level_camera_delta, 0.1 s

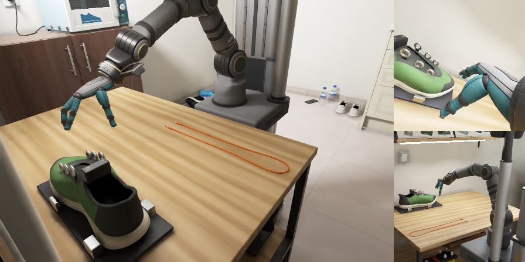R -257 262 522, -5 94 -33, -85 -21 -48, 81, tips 13 -10 103, 18 89 104, 3 90 105. Base. Camera 1193, -2 48 87, 100 4 0

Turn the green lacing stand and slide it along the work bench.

R464514463517479512500t500500500 B500500500
